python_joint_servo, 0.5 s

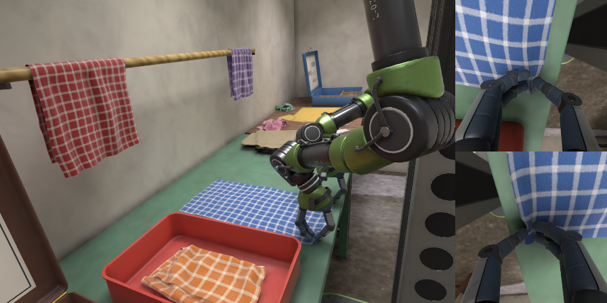R joints -40 -25 96 25 -102 39, 151 -103 17, 0 0 -100, 100 -1 0, 7, tips 0 -14 146, 12 11 146, -12 11 146. L joints -36 -26 96 23 -104 34, 154 116 17, 0 0 -100, -100 0 0, 5, tips 0 11 146, 12 -10 146, -12 -11 146. Torso joints 782. Base. Camera 12 793 521, 48 -81 -33, -88 -47 -10
right.servo_j([-0.691, -0.442, 1.676, 0.438, -1.782, 0.677])
right.gripper.move(0.007)
right.move_thumb(0.000, -0.014, 0.146)
right.move_index(0.012, 0.011, 0.146)
right.move_middle(-0.012, 0.011, 0.146)
left.servo_j([-0.626, -0.453, 1.682, 0.396, -1.811, 0.601])
left.gripper.move(0.005)
left.move_thumb(0.000, 0.011, 0.146)
left.move_index(0.012, -0.010, 0.146)
left.move_middle(-0.012, -0.011, 0.146)
torso.move(0.782)
base.move(0.000, 0.000, 0.000)

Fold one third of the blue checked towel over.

right.servo_j([-0.672, -0.431, 1.667, 0.427, -1.792, 0.662])
right.gripper.move(0.000)
right.move_thumb(0.000, -0.007, 0.145)
right.move_index(0.012, 0.003, 0.146)
right.move_middle(-0.012, 0.004, 0.146)
left.servo_j([-0.605, -0.439, 1.670, 0.383, -1.822, 0.583])
left.gripper.move(0.000)
left.move_thumb(0.000, 0.005, 0.145)
left.move_index(0.012, -0.003, 0.147)
left.move_middle(-0.012, -0.003, 0.147)
base.move(0.000, 0.000, -0.001)
